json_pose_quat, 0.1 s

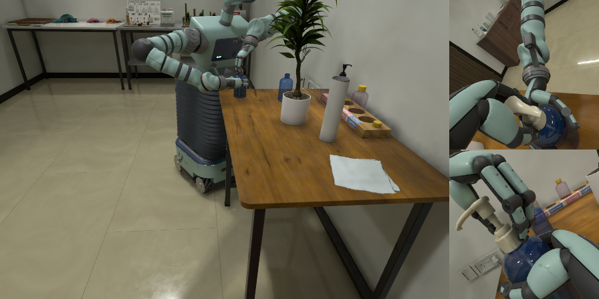R 424 -104 802, -48 85 -21, 87 49 0, 40, tips 17 11 103, 18 66 104, 4 62 106. L 438 -122 855, 0 0 -100, -39 92 0, 18, tips 10 -23 104, 20 -57 105, 5 -51 105. Base. Camera 1445 -951 1180, -70 52 -49, 58 81 2
{"right": {"position": [0.424, -0.104, 0.802], "rotation": [0.542, -0.392, -0.671, -0.320], "gripper": 0.040, "thumb": [0.017, 0.011, 0.103], "index": [0.018, 0.066, 0.104], "middle": [0.004, 0.062, 0.106]}, "left": {"position": [0.438, -0.122, 0.855], "rotation": [0.000, 0.197, -0.980, 0.000], "gripper": 0.018, "thumb": [0.010, -0.023, 0.104], "index": [0.020, -0.057, 0.105], "middle": [0.005, -0.051, 0.105]}, "base": [0.000, 0.000, 0.000]}

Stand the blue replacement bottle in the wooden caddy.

{"right": {"position": [0.425, -0.104, 0.803], "gripper": 0.047, "thumb": [0.017, 0.008, 0.103], "index": [0.018, 0.072, 0.104], "middle": [0.004, 0.069, 0.105]}, "left": {"rotation": [0.000, 0.199, -0.980, 0.001], "gripper": 0.000, "thumb": [0.016, -0.045, 0.097], "index": [0.018, -0.046, 0.102], "middle": [0.005, -0.043, 0.101]}}
